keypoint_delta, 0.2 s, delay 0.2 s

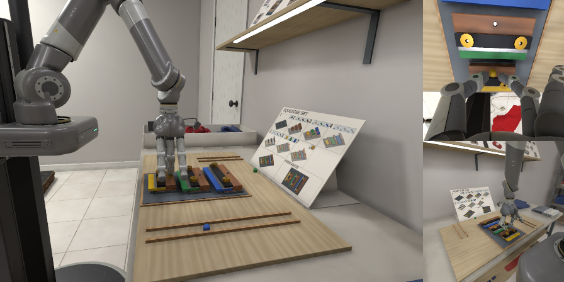R -128 260 709, 2 100 -4, 25 -4 -97, 19, tips 0 -22 176, 30 121 161, 0 20 178, -30 122 159. Base. Camera 341, 1 23 97, 100 -4 0

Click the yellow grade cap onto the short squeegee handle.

R502495495495499514498502506t500500500i500504496m500500500r500502498 B500500500
